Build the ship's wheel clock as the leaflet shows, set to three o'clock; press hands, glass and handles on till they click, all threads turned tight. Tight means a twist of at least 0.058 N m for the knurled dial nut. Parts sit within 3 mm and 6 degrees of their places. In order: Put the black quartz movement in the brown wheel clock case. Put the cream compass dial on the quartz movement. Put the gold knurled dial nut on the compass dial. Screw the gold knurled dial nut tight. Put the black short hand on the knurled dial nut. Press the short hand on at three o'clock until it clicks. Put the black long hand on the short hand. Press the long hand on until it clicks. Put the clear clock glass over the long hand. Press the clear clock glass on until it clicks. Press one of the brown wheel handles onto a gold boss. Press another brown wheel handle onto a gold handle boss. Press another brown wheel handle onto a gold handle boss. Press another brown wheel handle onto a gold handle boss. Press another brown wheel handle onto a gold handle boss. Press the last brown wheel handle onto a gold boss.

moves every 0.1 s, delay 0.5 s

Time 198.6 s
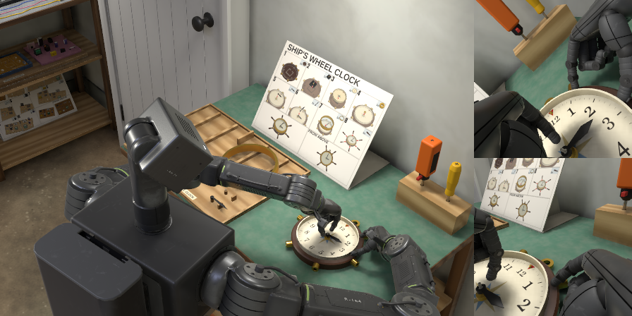C538 R573803541440574530544499590039t516504604i515576606m505537561r492534554l483533549e575748438 L553799551501600500421501439008t513476605i513446605m505463561r492466555l482467550e461752559

hold
hold
Lt500495500i500505500
hold
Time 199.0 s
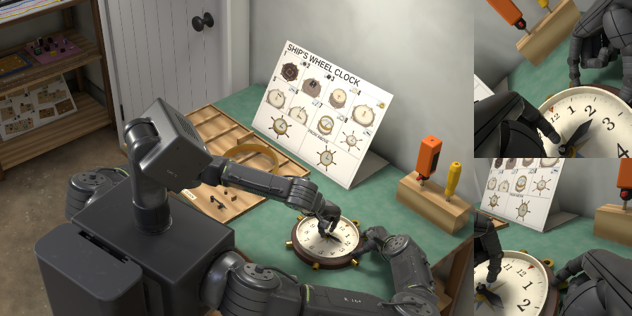C538 R573803541440574530544499590039t516504604i515576606m505537561r492534554l483533549e575748438 L553800551500600500424500435008t513475605i513446605m506463562r492466555l482467550e462751559

Lt500498500i500502500
Lt500494499i500505499m500500499r500500499l500500499
Lt500499500i500501500m499500500r500500501l500500501
Lt500495499i501505499m500500499r500500499l500501500
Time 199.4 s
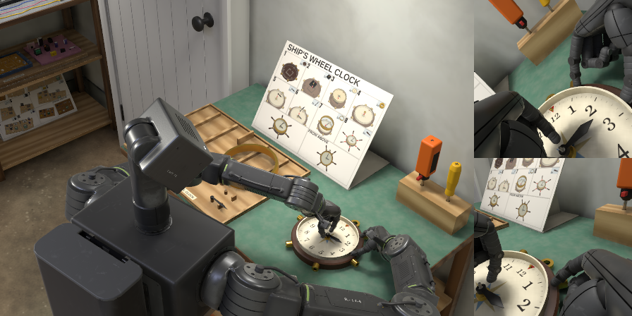C538 R573803541440574530544499590039t516504604i515576606m505537561r492534554l483533549e575748438 L553800551500600500425500434008t513475605i513446605m506463562r492466555l482467550e463750559

Lm500500498r500500498l500500499
Lm500500497l500500498
Lt500498499i500502499r500500498
hold
Li500501500
L499501500500502500500m500500501
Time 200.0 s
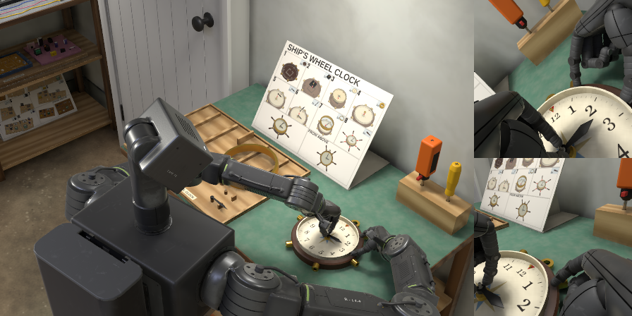C538 R573803541440574530544499590039t516504604i515576606m505537561r492534554l483533549e575748438 L553800551500600500425500434000t513470605i513452605m505463561r492466555l482467550e463750559

L499501500500506500500t501497499i501503499
L499501500500510500500m500500499l500500499
L499500501500512500500t501498500i500503499m500500499
L500500500500511500500
Lt500497499i500503499r500499499
L499501500t500497499m500500499
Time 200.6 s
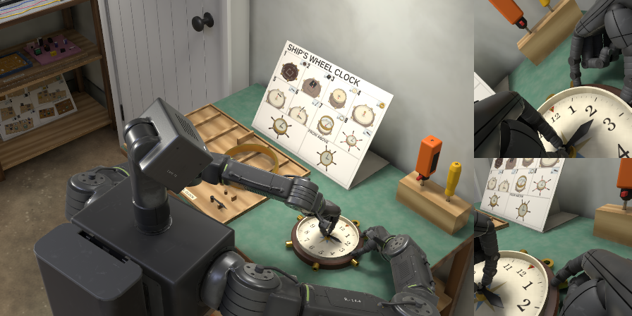C538 R573803541440574530544499590039t516504604i515576606m505537561r492534554l483533549e575748438 L553800551500600500425500434000t512469604i513452605m505463559r492466553l482467548e463750559

L499501501t500498499i500502499
hold
Lt500498500i500502500
Lt500497499
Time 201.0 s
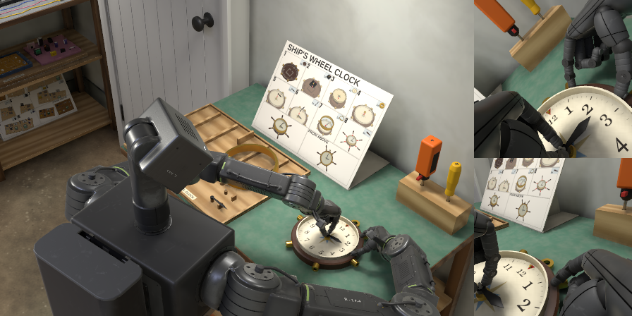C538 R573803541440574530544499590039t516504604i515576606m505537561r492534554l483533549e575748438 L553800551500600500418500443000t513469604i513452605m505463559r492466552l482467547e461749561

Lt500498500
Lt500501500i500499500m500500502r500500501l500500501
Lt500506500i499495500r500500502
Lt500507500i499494500l501501502
Lt500506500i499494500m500500502r500500502l500500501
Lt500503500l500500502
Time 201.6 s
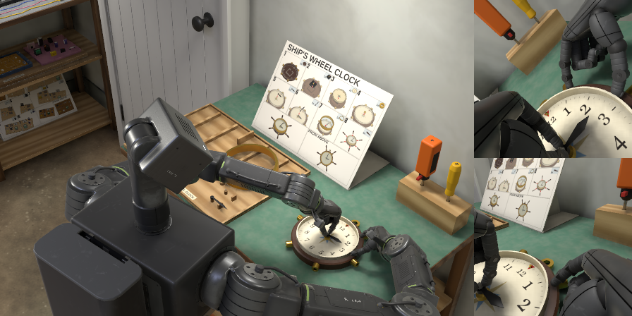C538 R573803541440574530544499590039t516504604i515576606m505537561r492534554l483533549e575748438 L553800551500600500416500446000t513468604i513453605m505463558r492465552l482467547e461749561

L499500500500499500500i500499500
L499500500500497500500m500500501r500501501
L499502500500493500500
L500503500500488500500
L500504500500485500500
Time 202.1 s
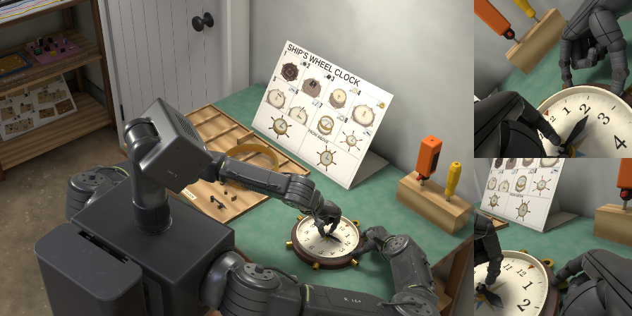C538 R573803541440574530544499590039t516504604i515576606m505537561r492534554l483533549e575748438 L553801551500600500416500446007t513474604i513447605m505463560r492465554l482468549e461750561

L500503500500486499500
L499502500500490499500
hold
L499501500500498500500
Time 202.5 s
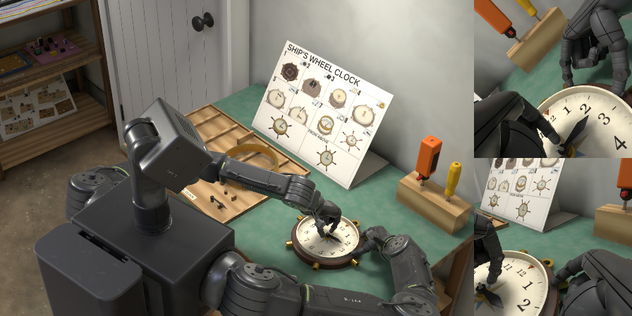C538 R573803541440574530544499590039t516504604i515576606m505537561r492534554l483533549e575748438 L553801551500600500418500443008t513475604i513446605m505463562r492466555l482467550e461750561

hold
Lt500497500i500504500
hold
Lt500497500i500504500
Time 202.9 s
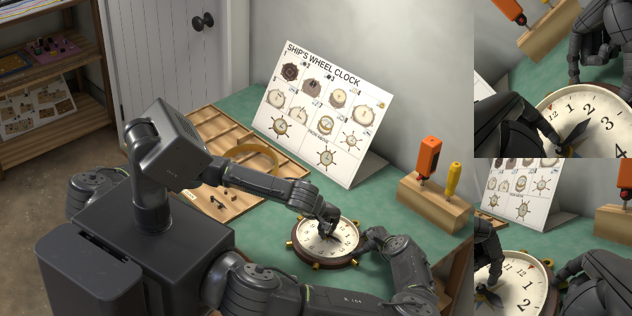C538 R573803541440574530544499590039t516504604i515576606m505537561r492534554l483533549e575748438 L553802551501600500427500432008t513475604i513446605m505463562r492466555l482467550e463751558

Lt500497500
Li501503499
Lt500495498i501507497m500500498r500500498l501500498
Lm500500497
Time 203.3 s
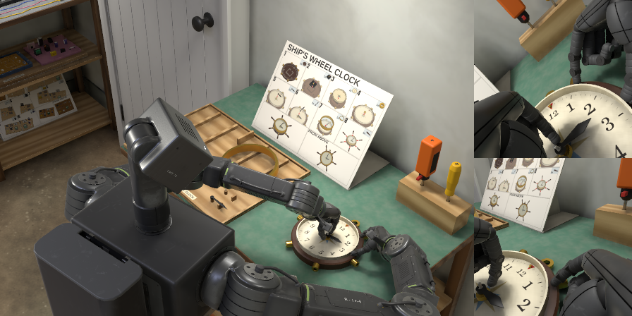C538 R573803541440574530544499590039t516504604i515576606m505537561r492534554l483533549e575748438 L553802551501600500428500431007t513475604i513447605m505463562r492466555l482467550e463751558

Li501506499r500500497
Lt501496499m500500497l500500498
Lt501497500i500504499r500500498l500500498
Lt501498500i500503499m500500498r500499498
